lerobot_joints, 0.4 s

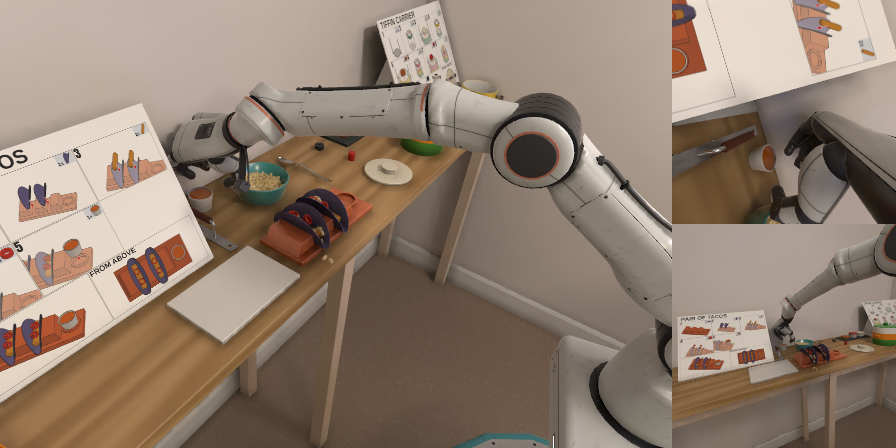R joints 5 50 56 -33 31 -16, 930 -136 921, 17 -47 -86, 98 20 8, 37, tips 20 27 165, 21 107 167, 9 62 105, -14 57 94, -30 55 85. Torso joints 437. Base. Camera 425 604 1491, 23 -76 -60, -93 -35 9
{"j1.pos": 5.0, "j2.pos": 49.8, "j3.pos": 56.5, "j4.pos": -33.0, "j5.pos": 31.0, "j6.pos": -16.1, "grip.pos": 27, "thumb_x.pos": 19.5, "thumb_y.pos": 26.7, "thumb_z.pos": 165.2, "index_x.pos": 21.0, "index_y.pos": 107.3, "index_z.pos": 167.4, "middle_x.pos": 8.9, "middle_y.pos": 62.2, "middle_z.pos": 105.4, "ring_x.pos": -13.9, "ring_y.pos": 57.2, "ring_z.pos": 93.9, "little_x.pos": -30.0, "little_y.pos": 55.1, "little_z.pos": 85.0, "t1.pos": 437.1, "forward.pos": 0.0, "left.pos": 0.0, "turn_left.pos": 0.0}

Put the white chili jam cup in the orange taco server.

{"j1.pos": 1.5, "j2.pos": 53.5, "j3.pos": 52.4, "j4.pos": -47.2, "j5.pos": 34.2, "j6.pos": -13.7, "grip.pos": 27, "thumb_x.pos": 21.0, "thumb_y.pos": 25.9, "thumb_z.pos": 165.3, "index_x.pos": 21.0, "index_y.pos": 107.3, "index_z.pos": 167.4, "middle_x.pos": 8.8, "middle_y.pos": 62.4, "middle_z.pos": 105.0, "ring_x.pos": -13.9, "ring_y.pos": 57.5, "ring_z.pos": 93.0, "little_x.pos": -29.6, "little_y.pos": 55.0, "little_z.pos": 85.1, "t1.pos": 437.2, "forward.pos": 0.0, "left.pos": 0.0, "turn_left.pos": 0.0}
